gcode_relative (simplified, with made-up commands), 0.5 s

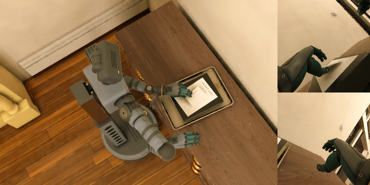R 277 -419 138, 73 -30 -62, 57 -23 79, 62, tips 14 9 124, 21 85 125, 4 86 126, -12 86 121, -27 87 110. L 397 -193 81, 67 -50 -56, -45 33 -83, 26, tips 15 -26 125, 24 -67 126, 6 -67 125, -10 -40 65, -22 -39 60. Camera 24 -700 1963, 7 34 -94, 85 -51 -12

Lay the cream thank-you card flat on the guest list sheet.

T1 G91 G1 X0.0 Y0.0 Z0.0 A0.0 B0.0 C0.0 S62.0
T2 G91 G1 X-31.1 Y26.9 Z22.2 A0.0 B0.0 C0.0 S28.8
T2 M100 (thumb) 0.0 2.1 0.0
T2 M100 (index) 0.4 -1.1 0.0
T2 M100 (middle) 0.0 -1.9 0.0
